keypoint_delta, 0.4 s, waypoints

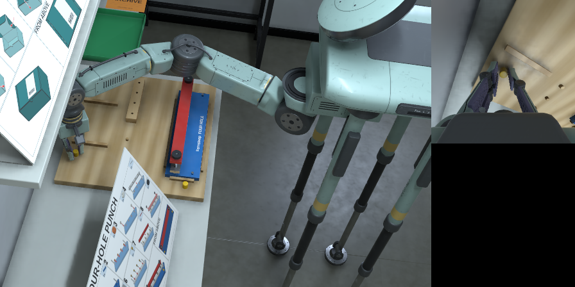R -269 1446 1128, 0 100 0, 90 0 43, 20. Base. Camera 2311, 8 77 63, 100 -10 0

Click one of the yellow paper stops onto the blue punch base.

R500501500512500506488500494 B500500500
